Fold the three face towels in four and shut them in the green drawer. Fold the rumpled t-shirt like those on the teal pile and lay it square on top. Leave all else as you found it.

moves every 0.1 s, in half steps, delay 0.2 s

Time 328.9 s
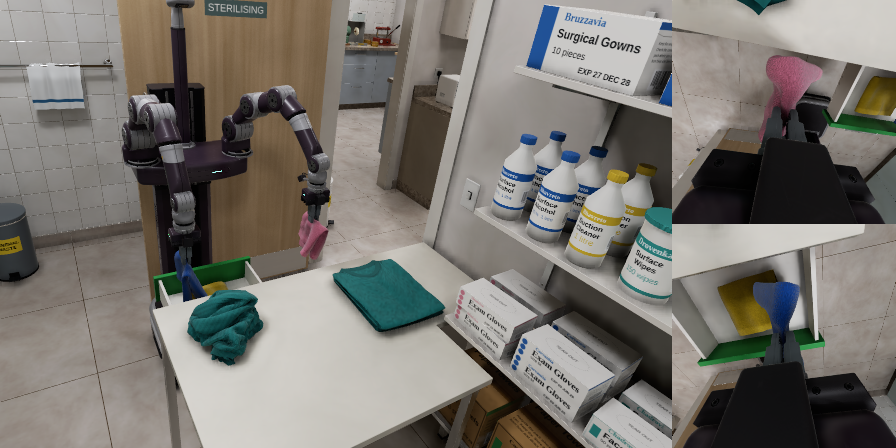C528 R400731580499600500414499448007e376616611 L503708635500600500414500449010e464605670

R519532510498500498500
R518536512
R520536514
R523534517
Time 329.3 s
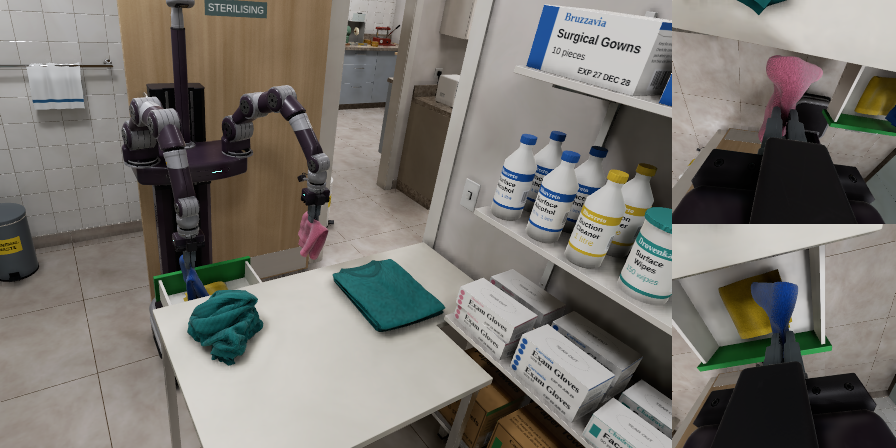C528 R403736581499600500415499448007e378620611 L503709635500600500414500449010e464605670

R527534519
R531534520
R533532520
R534532523
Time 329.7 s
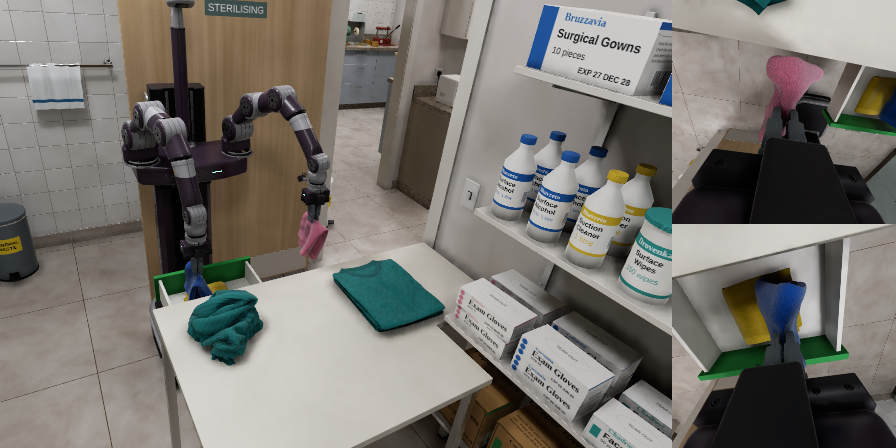C528 R409746585500600500414499448007e385630612 L503708635500600500414500449010e464605670

R534532523
R534532523
R534532523
R534530523
